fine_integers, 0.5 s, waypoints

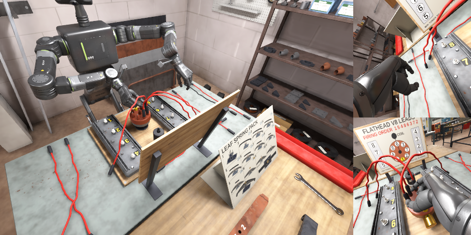R 539 31 174, 47 62 -63, 82 -57 5, 16, tips 15 26 124, 15 70 126, 7 44 73, -10 40 66, -21 39 60. L 601 292 211, -4 17 -99, -98 -18 1, 17, tips 16 -25 124, 15 -69 125, 6 -44 74, -10 -41 65, -21 -40 59. Base. Camera 1202 -325 764, -53 50 -68, 66 75 5
53880,3076,17395,-22508,-12033,-11119,1595,1513,2619,12401,1483,6991,12584,654,4437,7306,-969,4030,6593,-2137,3884,5977,60079,29189,21135,-23261,19394,2056,1667,1553,-2477,12389,1548,-6900,12509,620,-4390,7406,-997,-4067,6549,-2111,-3952,5934,0,0,0

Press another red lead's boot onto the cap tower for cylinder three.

48637,-11476,15765,-26718,-8998,-5413,1740,1514,2443,12401,1483,6991,12484,652,4419,7416,-971,4030,6602,-2131,3868,5954,60025,29100,21205,-23255,19389,2054,1649,1536,-2460,12389,1539,-6834,12520,606,-4424,7344,-1001,-4070,6509,-2168,-3953,5969,-1,-8,-1
